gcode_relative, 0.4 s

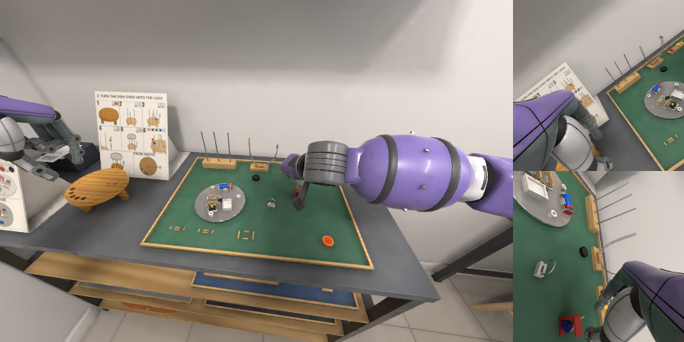R 565 -127 76, 33 -41 -85, 80 60 2, 13, tips 15 27 124, 16 66 125, 6 44 74, -10 40 66. L 421 332 250, 1 0 -100, -99 15 0, 16, tips 15 -25 124, 15 -69 126, 7 -44 74, -10 -40 66. Base. Head 0 39. Camera 186 0 427, 78 0 -63, 0 -100 0

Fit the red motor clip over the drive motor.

T1 G91 G1 X1.6 Y10.7 Z-7.8 A-4.3 B-2.1 C-30.2 S14.5
